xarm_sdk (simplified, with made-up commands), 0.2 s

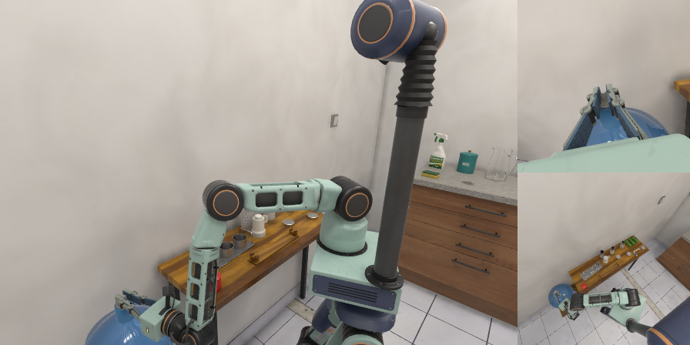R 621 275 70, 99 -17 -1, -17 -99 0, 14. Base. Camera 23 800 684, 31 -90 -30, -94 -33 1
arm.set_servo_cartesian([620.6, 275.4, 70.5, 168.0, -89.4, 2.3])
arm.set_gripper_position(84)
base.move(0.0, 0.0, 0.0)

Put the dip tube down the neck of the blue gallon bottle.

arm.set_servo_cartesian([620.6, 275.4, 71.5, 168.1, -89.4, 2.2])
arm.set_gripper_position(332)
base.move(-0.1, 0.0, 0.0)
